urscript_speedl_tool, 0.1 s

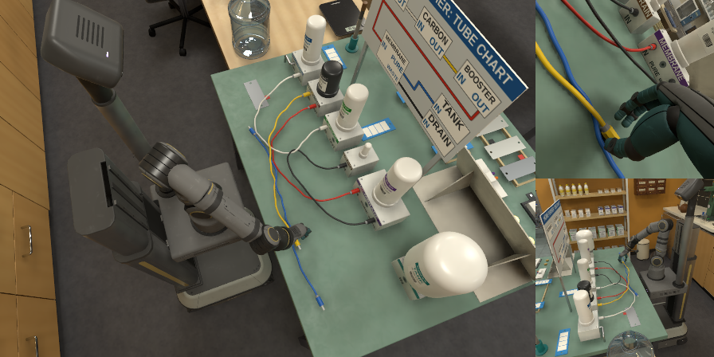R 93 1020 254, 10 99 -10, 85 -3 53, 24, tips 13 21 104, 20 58 105, 6 58 105. Base. Camera 1043, 0 91 41, 100 0 0

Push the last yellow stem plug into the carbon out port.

speedl(in_tool([0.003, 0.033, 0.007, 0.00, 0.00, 0.00]), a=5)
rq_move(178)
set_thumb([0.000, 0.000, 0.000])
set_index([0.000, 0.000, 0.000])
set_middle([0.000, 0.000, 0.000])
set_base([0.000, 0.000, 0.00])
